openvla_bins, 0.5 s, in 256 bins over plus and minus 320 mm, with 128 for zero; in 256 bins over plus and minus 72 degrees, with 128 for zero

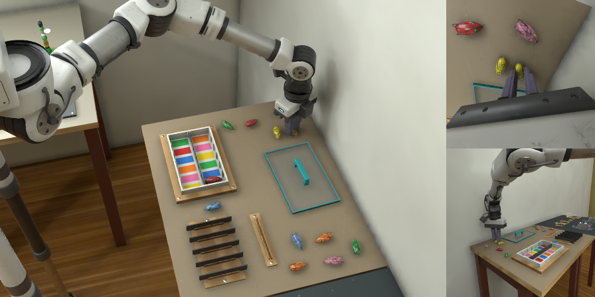R 183 -55 1438, 0 65 76, 73 -52 44, 16. Base. Camera 1071, 0 -65 -76

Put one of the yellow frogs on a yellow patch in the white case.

127 119 116 128 127 127 32 128 128 128
